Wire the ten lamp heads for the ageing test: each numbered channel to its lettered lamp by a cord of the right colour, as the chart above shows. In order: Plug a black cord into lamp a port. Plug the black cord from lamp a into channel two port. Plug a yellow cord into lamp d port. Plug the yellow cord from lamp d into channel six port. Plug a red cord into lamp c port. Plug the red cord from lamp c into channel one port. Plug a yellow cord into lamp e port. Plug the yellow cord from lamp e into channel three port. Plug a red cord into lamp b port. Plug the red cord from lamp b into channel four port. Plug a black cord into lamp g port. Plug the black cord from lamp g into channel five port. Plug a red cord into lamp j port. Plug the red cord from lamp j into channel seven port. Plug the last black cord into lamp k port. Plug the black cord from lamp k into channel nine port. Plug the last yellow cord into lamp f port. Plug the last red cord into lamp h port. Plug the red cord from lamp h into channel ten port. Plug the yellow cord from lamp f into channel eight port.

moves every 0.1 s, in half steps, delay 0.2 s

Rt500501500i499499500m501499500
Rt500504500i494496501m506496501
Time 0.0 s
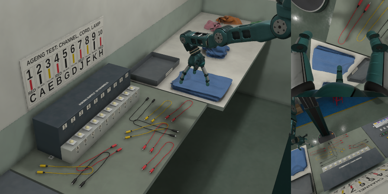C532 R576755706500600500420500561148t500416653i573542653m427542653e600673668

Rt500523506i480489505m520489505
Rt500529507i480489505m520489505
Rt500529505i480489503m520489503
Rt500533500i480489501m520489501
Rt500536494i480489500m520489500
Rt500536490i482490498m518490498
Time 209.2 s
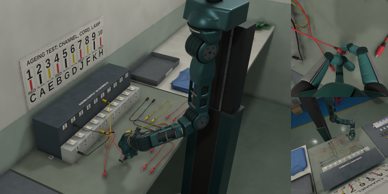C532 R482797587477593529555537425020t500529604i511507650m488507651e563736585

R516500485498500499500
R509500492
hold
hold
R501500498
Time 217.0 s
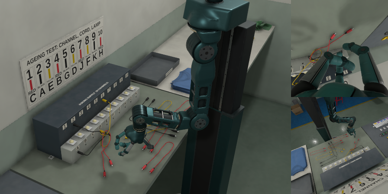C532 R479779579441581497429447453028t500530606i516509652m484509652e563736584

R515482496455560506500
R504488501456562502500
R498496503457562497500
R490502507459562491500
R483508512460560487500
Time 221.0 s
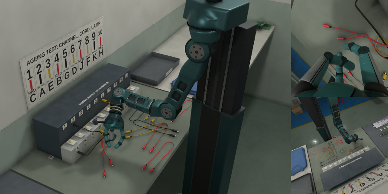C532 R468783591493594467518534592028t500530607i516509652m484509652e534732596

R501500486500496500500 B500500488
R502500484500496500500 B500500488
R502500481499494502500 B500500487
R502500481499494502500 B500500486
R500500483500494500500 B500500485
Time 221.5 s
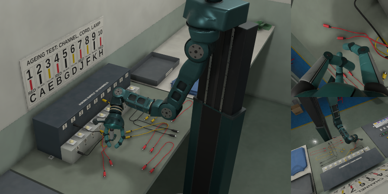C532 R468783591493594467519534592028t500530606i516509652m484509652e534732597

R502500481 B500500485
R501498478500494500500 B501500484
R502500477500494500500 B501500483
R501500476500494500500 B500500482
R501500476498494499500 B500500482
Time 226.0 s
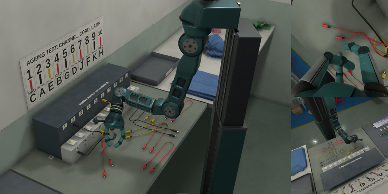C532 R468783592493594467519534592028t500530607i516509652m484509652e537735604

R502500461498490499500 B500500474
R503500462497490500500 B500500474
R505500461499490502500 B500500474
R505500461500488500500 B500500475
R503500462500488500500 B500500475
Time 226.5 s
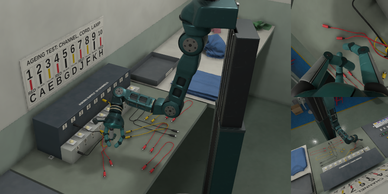C532 R467783592493594467520534592028t500530607i516509652m484509652e537735605

R502500464500490500500 B500500475
R502500464500490500500 B500500475
R503500462500490500500 B500500476
R502500464500490500500 B500500476
R504500465497490500500 B500500477
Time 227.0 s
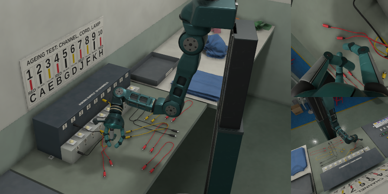C532 R468783592493594467519534592028t500530606i516509652m484509652e538735607

R504498465497490500500 B500500477
R504500465500490500500 B500500478
R503500467500490500500 B500500478
R503500467500492500500 B500500478
R501500468500492500500 B500500478
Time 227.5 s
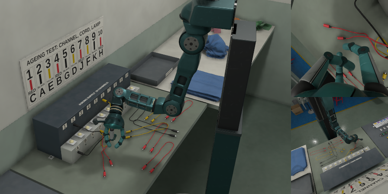C532 R468783591493594467518534592028t500530606i516509652m484509652e538735608

R503500467500492500500 B500500479
R501500468500492500500 B500500480
R503500470500492500500 B500500481
R503498470499490502500 B500500481
R504498471497490500500 B500500481
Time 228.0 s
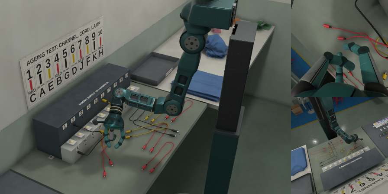C532 R468783590493594467518533592028t500530607i516509652m484509652e539735609

R503500472498492499500 B500500482
R502500474500494500500 B500500483
R502500474500494500500 B500500483
R502500474500492500500 B500500483
R502500474500492500500 B500500484
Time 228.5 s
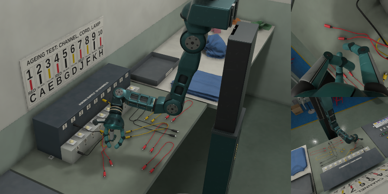C532 R468783590493594467518534592028t500530606i516509652m484509652e539735610

R501500476500494500500 B500500485
R502500477500494500500 B501500486
R502500477500494500500 B501500486
R501500478500494500500 B500500487
R502500481500494500500 B499500487
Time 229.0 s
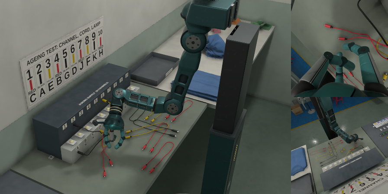C532 R468783589494594467517534593028t500530606i516509652m484509652e539735611

R502500481499494502500 B500500488
R504500481499494502500 B500500489
R502500481498496499500 B500500490
R500500483498496499500 B500500491
R501498486500496500500 B500500491
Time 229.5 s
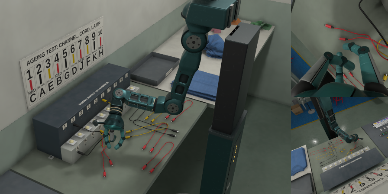C532 R468783589494594467516534593028t500530606i516509652m484509652e539735611

R502500487500496500500 B500500491
R502500487500496500500 B500500492
R502500487500496500500 B500500493
R501500488500496500500 B500500494
R500500490 B500500495
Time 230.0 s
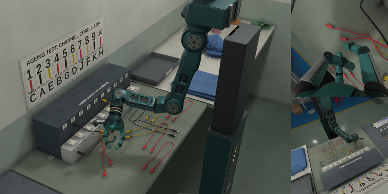C532 R468783588494594466516534593028t500530607i516509652m484509652e539735612

R500500490500498500500 B500500496
R502500491500498500500 B500500496
R502500494 B500500497
R501500496500498500500 B500500497
R499500494
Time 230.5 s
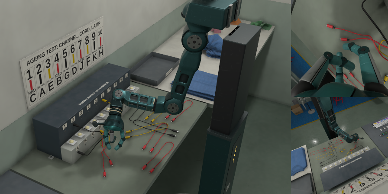C532 R468783587494594467515534593028t500530606i516509652m484509652e539735612

hold
R501500496
hold
R501500498500498500500
hold
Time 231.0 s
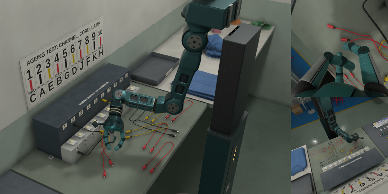C532 R468783587494594467515534593028t500530606i516509652m484509652e539735612

hold
hold
R496510505497494500500
R493520510493486500500
R488530516487480500500
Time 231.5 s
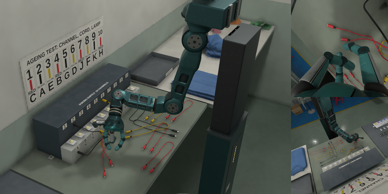C532 R468783587495594466514534593028t500530607i516509652m484509652e539735612

R484534518486476502500
R483534520487476500500
R485530516488478499500
R489524512491484498500
R494518508493488500500
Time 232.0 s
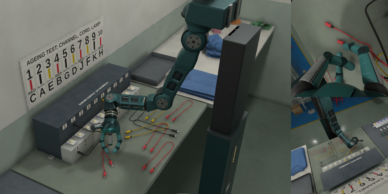C532 R465791590502590456496544590028t500530606i516509652m484509652e527731616

R496510505497492500500
R498504503
hold
R500500500500500500500
hold
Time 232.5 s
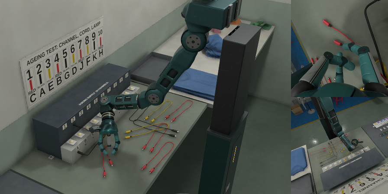C532 R464794592506588453489548587028t500530606i516509652m484509652e518727619

hold
R504518488501496498500
R505536476503494500500
R505544476
R502540487502498501500
R501524496
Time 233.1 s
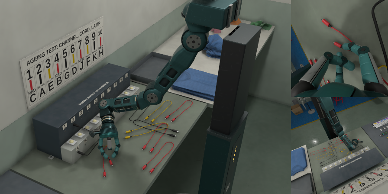C532 R465799589507588454487547587028t500530606i516509652m484509652e516726618

hold
R501508498i501501502m499501502
Ri502501503m498501503
hold
Ri491495499m509495499
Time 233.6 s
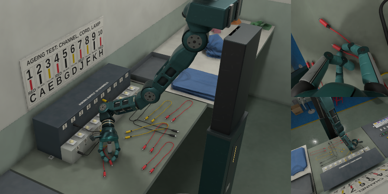C532 R464802588507588454486547587026t500530607i515508652m485508652e512724618

Ri483490490m517490490
Ri484491490m515491490
Ri491496494m510495493
Ri492497495m509496494
Ri492497496m509495495
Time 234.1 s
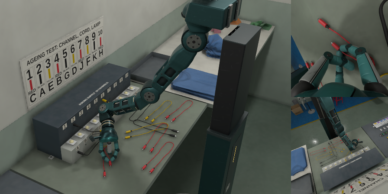C532 R464803588507589454487547588017t500530607i509505650m491505650e512724618

Ri492497496
hold
hold
hold
R503500500
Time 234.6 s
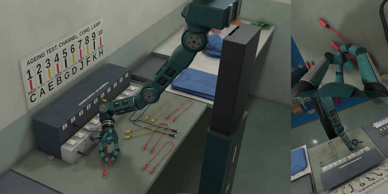C532 R464803588507589454487547588017t500530607i509505650m491505650e512724618

R503498500
R501496498
R500492500
R500486500500506500500
R500480500500512500500
R502470501500524500500
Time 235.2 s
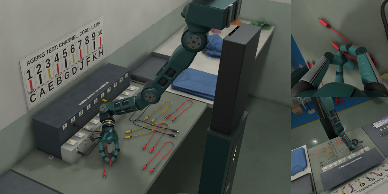C532 R465802588507589454487546588018t500530606i509505650m491505650e515726618

R499462504500534500500
R498462509498552499500
R496468512497566500500
R498472513499574502500
R496472515499576502500
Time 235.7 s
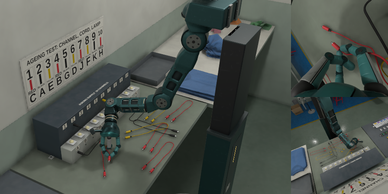C532 R464795589496589454509546588017t500530607i509505650m491505650e529732615

R496472515499578502500
R495472514499578502500
R495474514500576503500
R495474514499572504500
R492476517493564520500
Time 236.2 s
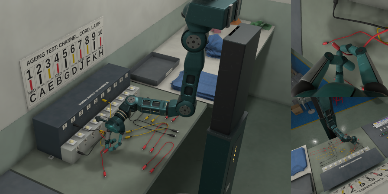C532 R462787592468588466562547563018t500530606i509505650m491505650e555736609

R487478520486554535500
R488486523489546534500
R488486523492542527500
R486486519496542519500
R488494523497544508500
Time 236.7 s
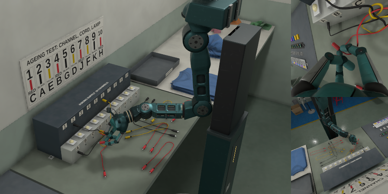C532 R459781598439578483575563520017t500530607i509505650m491505650e572735608

R489500522497546500500
R489508524497550488500
R487510528497556478500
R487522533493556467500
R488530536492552461500
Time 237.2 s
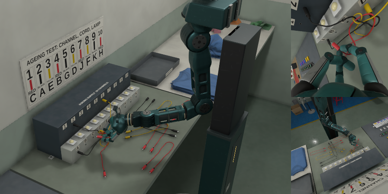C532 R456780604433574506573567489018t500530606i509505650m491505650e570735612

R488534536493534470500
R490532533496516485500
R496524525499506494500
R500510513
R500502503
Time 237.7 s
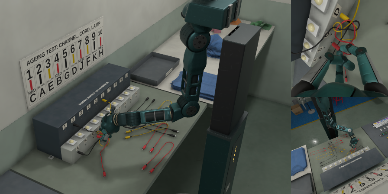C532 R453788613458588521578547459017t500530607i509505650m491505650e555736609

hold
hold
hold
R494504505502504507500
R488510509506506515500
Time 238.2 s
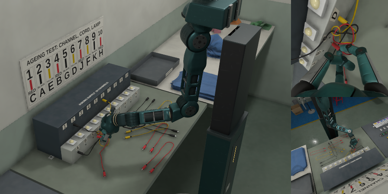C532 R453789614459589522578546458018t500530606i509505650m491505650e554736609

R490520507506504512500
R492526504504500508500
R489518504
R488508506
R487500508
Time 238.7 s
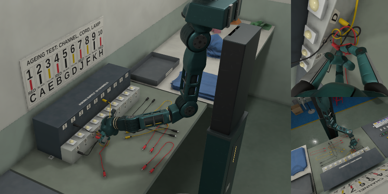C532 R451793616453584526573554458017t500530607i509505650m491505650e552736608

R491500506
R495498504
hold
R496500502
hold
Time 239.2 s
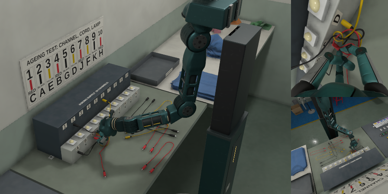C532 R449793617453584526573554458018t500530606i509505650m491505650e551736608

R496500502502502501500
R499498502507502510500
R502498501512500521500
R506500499517500530500
R506500499519500534500
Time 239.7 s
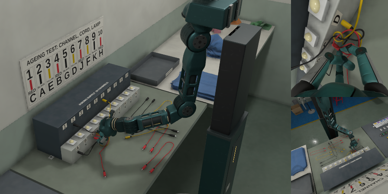C532 R449793617449581529570558459017t500530607i509505650m491505650e552736608

R498498499515500526500
R490498503508500516500
R482498507504500508500
R480500510
R482500511
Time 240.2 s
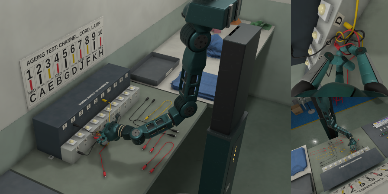C532 R449793617434566537557575467018t500530606i509505650m491505650e552736608

hold
R492500504
R500500500t500499498
hold
R499500502
